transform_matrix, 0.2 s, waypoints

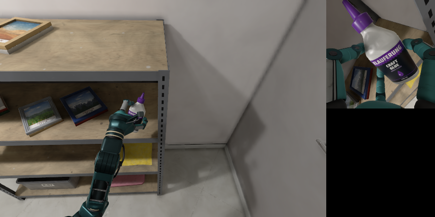R 247 -505 190, 43 -79 -44, -35 30 -89, 71, tips 0 -39 151, 48 27 152, -33 19 151. Camera -159 -224 730, 45 -52 -73, -74 -67 3
matrix: -0.833 -0.347 0.432 0.247 -0.535 0.302 -0.789 -0.505 0.144 -0.888 -0.436 0.190; gripper: 0.071; thumb: 0.000 -0.039 0.151; index: 0.048 0.027 0.152; middle: -0.033 0.019 0.151

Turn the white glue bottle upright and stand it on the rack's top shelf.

matrix: -0.848 -0.275 0.454 0.209 -0.516 0.229 -0.825 -0.480 0.123 -0.934 -0.336 0.226; gripper: 0.056; thumb: 0.001 -0.026 0.148; index: 0.027 0.004 0.147; middle: -0.022 0.012 0.148
